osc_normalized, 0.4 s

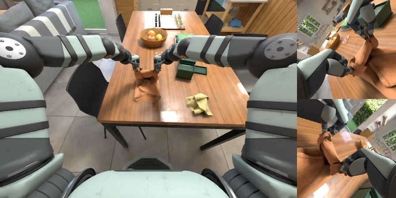R 626 -46 863, 6 10 -99, 91 40 10, 1, tips 14 29 105, 18 43 106, 4 43 106, -11 38 103. L 628 68 863, 6 -11 -99, -92 37 -10, 0, tips 12 -29 105, 18 -42 106, 3 -42 106, -11 -39 102. Base. Head 0 55. Camera 120 0 1278, 57 0 -82, 0 -100 0

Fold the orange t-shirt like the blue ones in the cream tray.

[0.016, 0.000, -0.011, 0.000, 0.007, 0.000, 1.00, 0.000, 0.000, 0.000, 0.000, 0.000, 0.000, 0.000, 0.000, 0.000, 0.000, 0.000, 0.000, 0.016, 0.000, -0.011, 0.000, 0.007, 0.000, 1.00, 0.000, 0.000, 0.000, 0.000, 0.000, 0.000, 0.000, 0.000, 0.000, 0.000, 0.000, 0.000, 0.013, 0.000, 0.000, 0.000, 0.000]
